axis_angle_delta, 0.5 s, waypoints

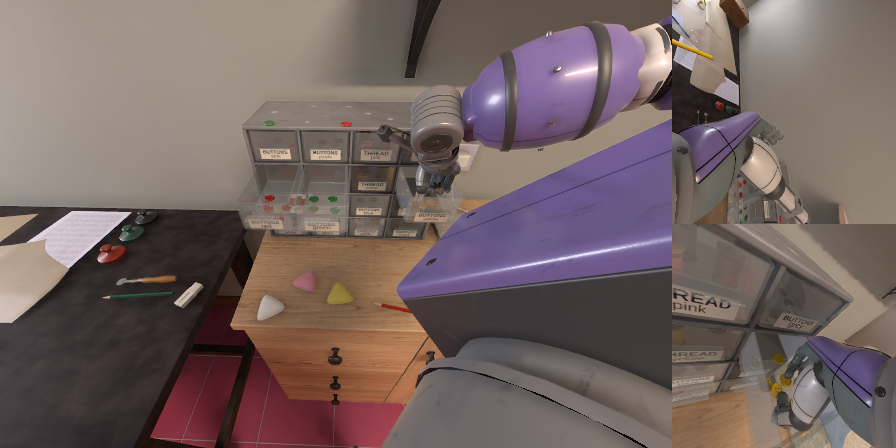R 254 -495 197, 0 1 -100, 2 -100 -1, 12, tips 17 28 107, 18 66 108, 6 44 74, -10 40 66. L 315 72 598, 30 -95 10, -91 -25 34, 96, tips 15 12 123, 21 -106 124, 4 -106 125, -13 -107 122. Camera 102 -59 499, 52 -53 -67, -71 -71 0

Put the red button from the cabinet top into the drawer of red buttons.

right position: -1.1 1.2 7.3; rotation: -0.91 -0.37 0.20 1.3; gripper: 1.2; thumb: 0.0 -0.2 0.0; index: 0.0 0.1 0.0; middle: 0.0 0.0 0.0; ring: 0.0 0.0 0.0
left position: 0.0 0.0 0.0
